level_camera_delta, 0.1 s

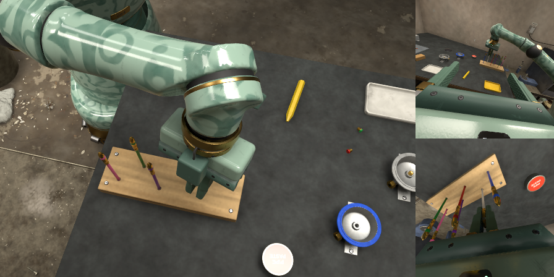R -14 520 151, -13 96 -24, 87 -1 -50, 7. L 151 386 624, -18 10 -98, -98 -6 18, 110. Camera 627, 0 92 40, 100 0 0

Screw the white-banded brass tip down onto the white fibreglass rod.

R501500500500489500498 L500500500
